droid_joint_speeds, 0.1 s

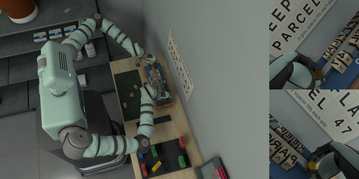R joints 63 22 -65 88 52 -100 112, 540 -2 85, 7 0 -100, 99 -10 7, 14, tips 4 24 103, 20 49 104, 5 53 106. L joints 64 68 -79 104 51 -52 83, 541 262 85, 7 0 -100, -99 11 -7, 15, tips 20 -25 104, 20 -54 105, 4 -50 104. Torso joints 281. Base. Camera 276 -512 1321, 7 45 -89, 97 -24 -4

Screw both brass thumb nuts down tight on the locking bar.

[0.00, -0.33, 0.16, -0.29, 0.22, -0.86, 0.95, 0.99, 0.000, 0.000, 0.000, 0.000, 0.000, 0.000, 0.000, 0.000, 0.000, 0.22, 0.13, -0.31, -0.20, 0.49, 0.95, -1.47, 1.00, 0.000, 0.000, 0.000, 0.000, 0.011, -0.004, 0.000, 0.000, 0.000, -0.004, 0.000, 0.000, 0.00]
